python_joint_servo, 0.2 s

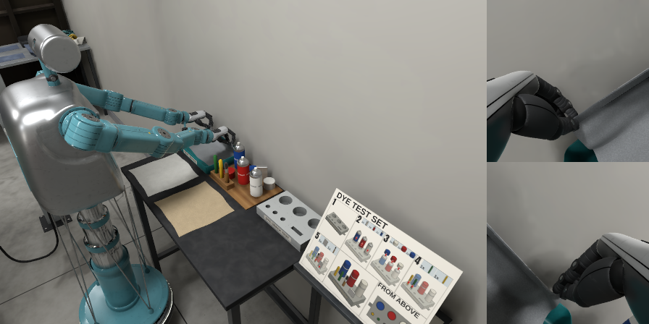R joints 57 -8 -74 28 -26 -35 96, 685 -30 87, 50 -1 -87, 86 -2 50, 0, tips 9 46 123, 21 43 123, 4 59 124. L joints 56 18 -78 50 -18 -29 94, 692 173 87, 50 -2 -87, -87 2 -50, 0, tips 16 -51 123, 21 -65 125, 4 -64 124. Torso joints 439. Base. Camera -135 -1324 1038, 47 67 -57, 80 -59 -4
right.servo_j([0.994, -0.131, -1.287, 0.482, -0.457, -0.611, 1.675])
right.gripper.move(0.000)
right.move_thumb(0.009, 0.046, 0.123)
right.move_index(0.021, 0.043, 0.123)
right.move_middle(0.004, 0.059, 0.124)
left.servo_j([0.983, 0.323, -1.358, 0.874, -0.321, -0.512, 1.642])
left.gripper.move(0.000)
left.move_thumb(0.016, -0.051, 0.123)
left.move_index(0.021, -0.065, 0.125)
left.move_middle(0.004, -0.064, 0.124)
torso.move(0.439)
base.move(0.000, 0.000, 0.000)

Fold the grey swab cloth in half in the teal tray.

right.servo_j([0.993, -0.132, -1.288, 0.475, -0.459, -0.608, 1.676])
right.move_thumb(0.019, 0.074, 0.107)
right.move_index(0.018, 0.026, 0.114)
right.move_middle(0.004, 0.051, 0.120)
left.servo_j([0.981, 0.323, -1.358, 0.871, -0.324, -0.512, 1.643])
left.move_thumb(0.016, -0.055, 0.121)
left.move_index(0.021, -0.060, 0.124)
left.move_middle(0.004, -0.065, 0.125)
